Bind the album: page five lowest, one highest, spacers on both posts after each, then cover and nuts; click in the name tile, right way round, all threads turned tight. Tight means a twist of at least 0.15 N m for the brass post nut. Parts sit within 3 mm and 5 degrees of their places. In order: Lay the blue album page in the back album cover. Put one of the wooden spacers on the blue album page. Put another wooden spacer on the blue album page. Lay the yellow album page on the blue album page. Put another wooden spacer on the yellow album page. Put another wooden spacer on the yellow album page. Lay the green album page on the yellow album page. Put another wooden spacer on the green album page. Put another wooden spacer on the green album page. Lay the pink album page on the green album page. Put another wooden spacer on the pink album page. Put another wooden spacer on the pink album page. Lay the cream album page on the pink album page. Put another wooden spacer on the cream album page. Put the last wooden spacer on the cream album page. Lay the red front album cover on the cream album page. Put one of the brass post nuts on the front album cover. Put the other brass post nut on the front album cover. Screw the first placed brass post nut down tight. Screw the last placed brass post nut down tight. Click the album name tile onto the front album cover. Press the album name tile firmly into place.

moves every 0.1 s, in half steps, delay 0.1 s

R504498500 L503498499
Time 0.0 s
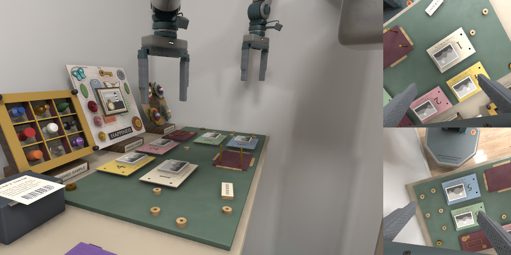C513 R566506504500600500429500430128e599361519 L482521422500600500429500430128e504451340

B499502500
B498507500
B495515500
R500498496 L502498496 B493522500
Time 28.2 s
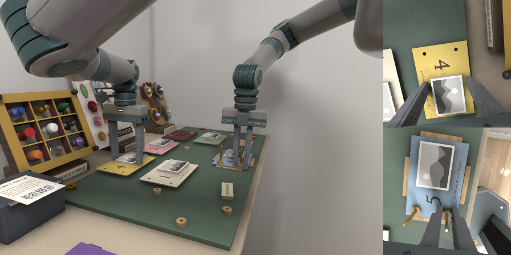C513 R542569425500600500593500464019e589462483 L453568423500600500407500536078e452488338

R501498498500500500510 L501498498500500500481
hold
hold
hold
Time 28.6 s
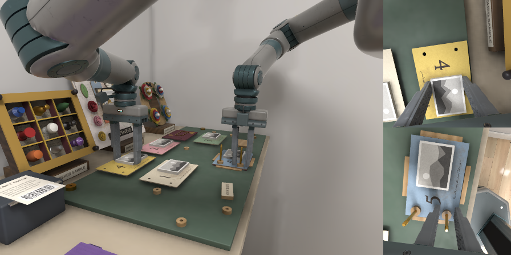C513 R542569425500600500593500464029e589462483 L453568423500600500407500536063e452488338

hold
L503498499500500500495
R503500499
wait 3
R501484498 L502484496
R501466498 L507470499
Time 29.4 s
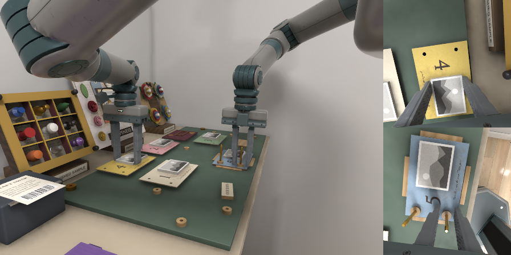C513 R542569425500600500593500464029e589462483 L453568423500600500407500536063e452488339

R501434498e500452509 L531450505
R501410503e504430514 L561438512
R498408529500496500500 L594440519
R496422559500490500503 L617446524
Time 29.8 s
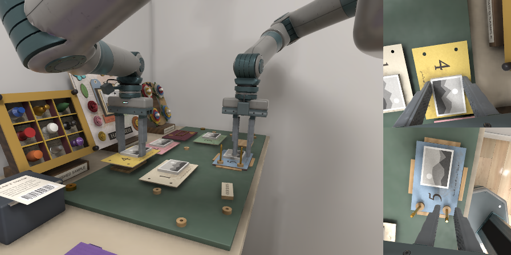C513 R542559426500600500593500465029e590457484 L458561424500600500406500535063e452486339

R493450594500484500500 L628458528
R489476619500478500500 L634466529
R487496634500474500500 L638472531e539506564
R485506639500470500500 L641476530
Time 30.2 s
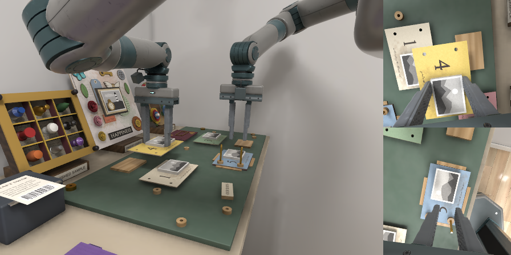C513 R540552440500600500596500473032e597446487 L478555429500600500407500536063e455487345

R486510640500470500500 L639480529
R486512640502470501500 L640484527
R486514640502470501500e527498505 L640488527
R485514639502470501500e512504502 L640488527
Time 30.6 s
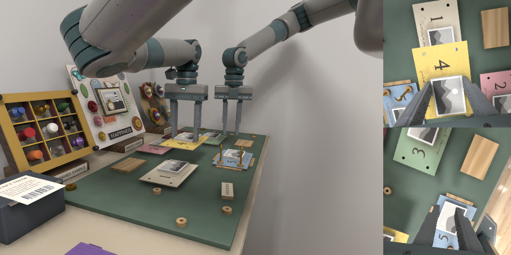C513 R538553460501600499599499487032e605443489 L497552433500600500407500536063e462488356

R486516640502470501500e506506501 L639490529
R485516639502470501500 L639494529
R485518639502470501500 L635498527
R486518637502470501500 L626500524
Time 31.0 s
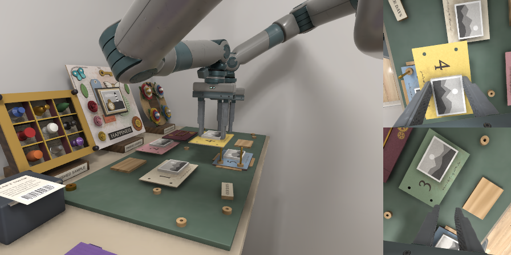C513 R536556482500600499600500503032e608444490 L519551438500600500407500535063e473491367

R486518637502470501500 L599500519
R486518637502470501500 L570502513
R486520637502470501500e456546485 L540502506
R485522635502470501500e441552480
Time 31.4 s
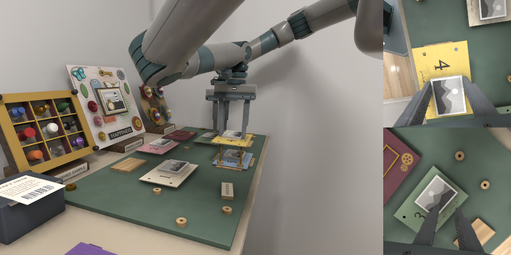C513 R533560507500600499598500521032e605449489 L537552442500600500407500536063e485493375

R486522628502470501500 L508498498
R487520618504472502500
R490516595504478502500
R494512567502484501500
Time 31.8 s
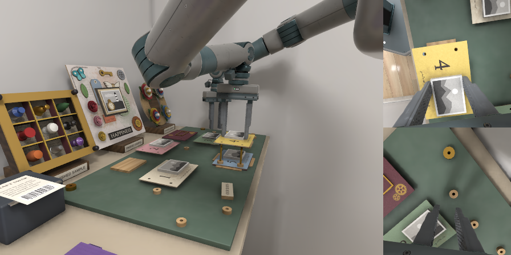C513 R531564528500600499593500536032e596458486 L539552443500600500407500536063e486493376

R498506538503490499500
R499502515
hold
hold
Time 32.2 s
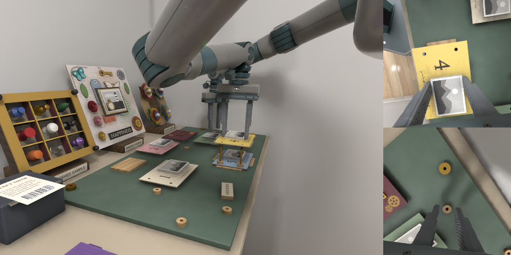C513 R530565535500600499591500541032e589464482 L539552443500600500407500536063e486493376

hold
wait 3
R500494491 L499498497
hold
hold
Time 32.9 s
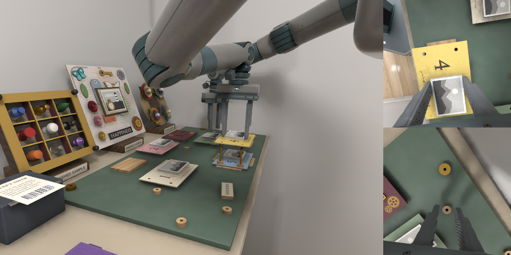C513 R530566535500600500591500542032e588464482 L539552443500600500407500536063e486493376

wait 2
L499500497
hold
L499504497
L499510497
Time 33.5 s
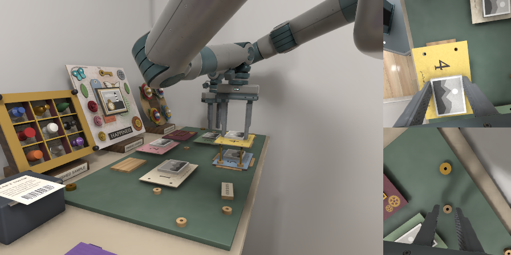C513 R530565535500600500591500542032e589463482 L539552443500600500407500536063e486493376

L499520497
L501532498
R503506495 L501548498
R504514493 L501560498
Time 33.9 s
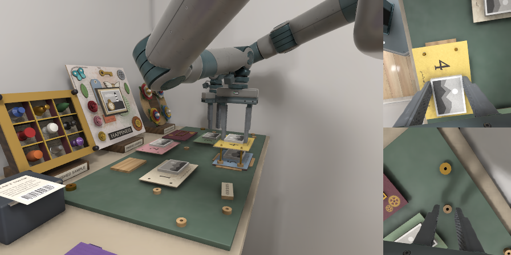C513 R530565535500600500591500542032e589463482 L539556443500600500407500535063e487494376

R504524493 L500560496
R502526492 L500552496
R502522492 L499534497502498501500
R501514494 L499518497
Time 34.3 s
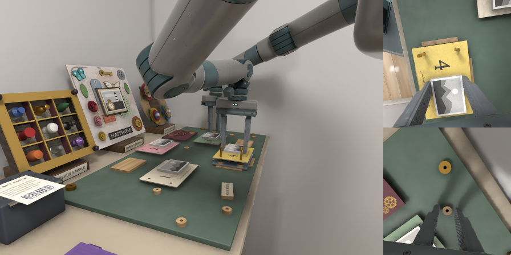C513 R530569535500600500591500541032e588466481 L539564443500600500407500536063e489498374

hold
hold
hold
R503498495500500500482 L501498498500500500512
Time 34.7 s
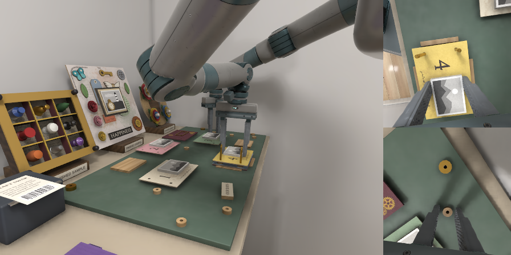C513 R530571535500600500591500542032e587468481 L539567443500600500406500535063e489500373

hold
hold
hold
hold
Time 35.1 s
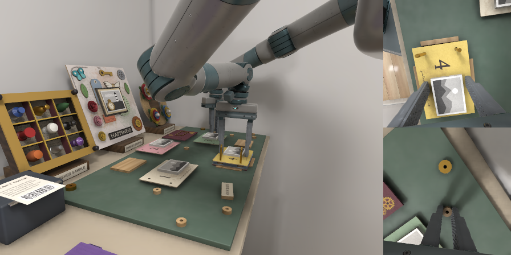C513 R530571535500600500591500542018e587468480 L539567443500600500406500535075e489500373

R500496496502500501495
hold
hold
R502496496500500500500
hold
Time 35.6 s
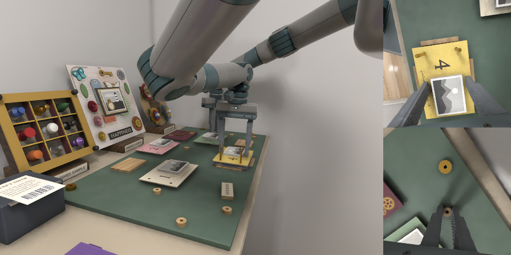C513 R530571535500600500591500542018e587468481 L539567443500600500406500535075e489500373

hold
L500498496
R501492494 L500496496
R502482492 L500486496e494486506
R503468490 L498470495e492482507
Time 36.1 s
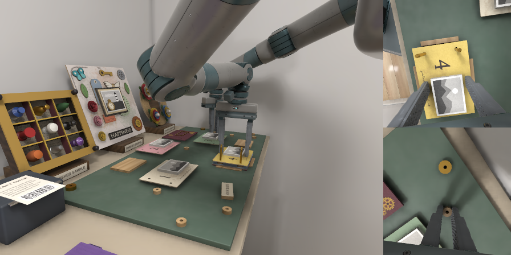C513 R530571535500600500591500542018e587468481 L539567443500600500406500535075e489500373

R504452471500506500500 L498446487e481474506
R506442446500512500500e548434530 L495428475500500500460
R510438417500518500500e561426535 L490422447500500500460
R514444389500522500500e565426530 L484432415500500500460
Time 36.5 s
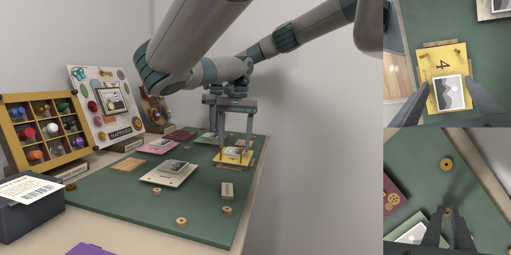C513 R530567533500600500592500540018e593461484 L538562442500600500406500535075e486496374

R515452370498526499500e562436524 L477452386500502500490e421480449
R515460358498528499500e550446517 L472474370e417486435
R515466354497528501500e539454512 L471492360e421496424
R517472353497528501500e528460508 L471506355
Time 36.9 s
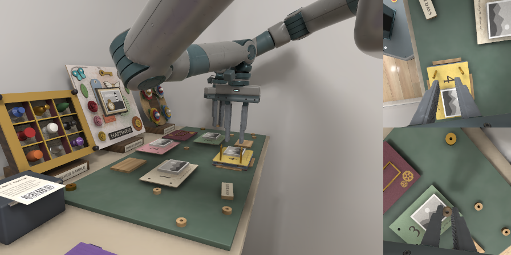C513 R532559517500600501596500529018e604449489 L536552429500600501406499535032e475494367

R517476353497530501500 L473516356
R517480353498530499500 L473522356
R516484352498530499500 L472528358
R515486354498528499500 L472530358
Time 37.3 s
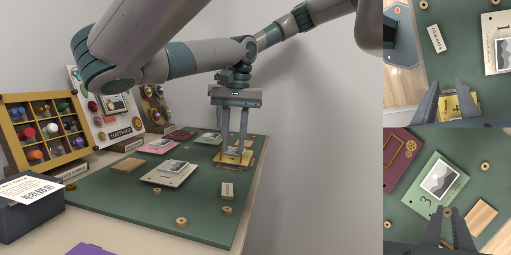C513 R535554491499600501599501511018e608443490 L531553405500600501407499536032e465496352

R515486354498528499500e479490498 L472532361
R515488354498528499500 L472536361
R515490354498530499500 L474536366
R516492355498530499500 L476538371
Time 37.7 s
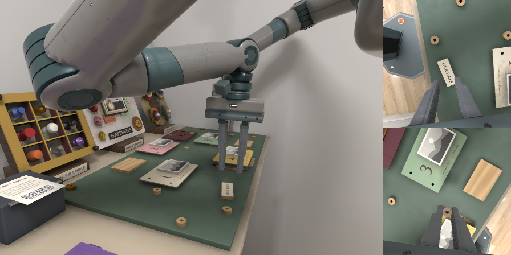C513 R537552468500600501600500496018e607441490 L526559383500600501407500536032e458500334

R516494355498530499500 L481532392
R516496355500528500500 L485526417
R515498356500528500500 L490516447
R516500364500528500500e430532478
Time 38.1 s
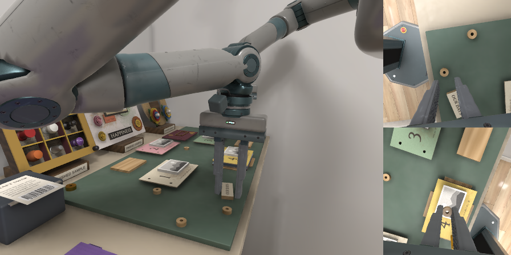C513 R539551449500600500598500482018e600443488 L523564367500600501407500535032e454502316

R514502385498524499500e436526479
R510504413497518501500e452522484
R507502445e470516488
R505500469e487510495
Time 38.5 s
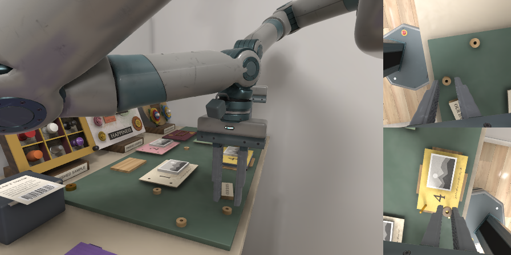C513 R541552428500600501595500468018e590447485 L522565362500600500407500536032e453503312

Re495506497
R503498495500502500500
hold
hold
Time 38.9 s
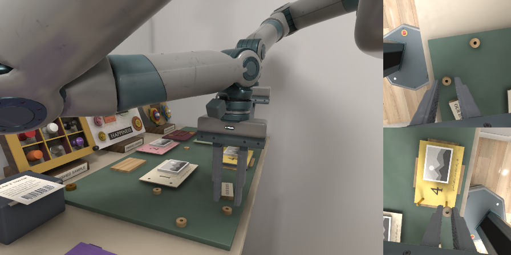C513 R541552423500600500594500465018e588449484 L522565362500600500407500536032e453502312

hold
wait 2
R501502503 L503500499
hold
hold
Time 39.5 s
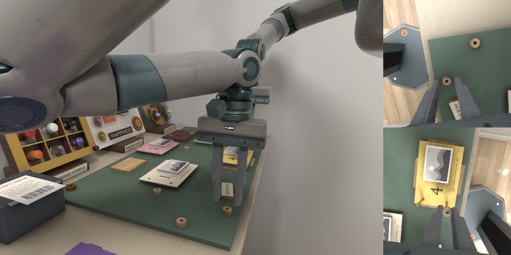C513 R541552423500600500593500464018e588449484 L522565362500600500407500536032e453502312

hold
R503498499
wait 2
R501500498
R501502498
R499506497
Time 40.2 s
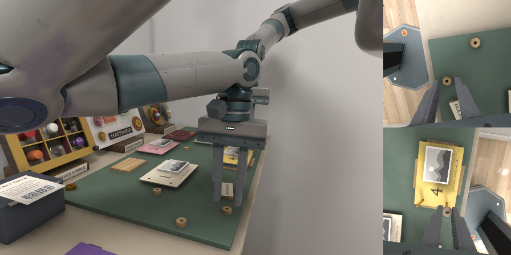C513 R541552424500600500593500464018e588449484 L522565362500600500407500536032e454502312

R501510498
R501520498
R501530498 L503500499
R503546499 L503508499
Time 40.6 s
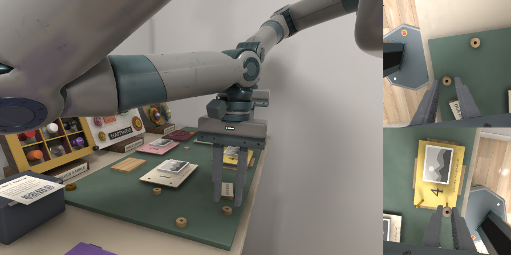C513 R541555423500600500593500464018e588450484 L522565362500600500407500536032e454502312

R503558499 L503516499
R503558499 L501524498
R503550499 L501528498
R501534498 L502524496
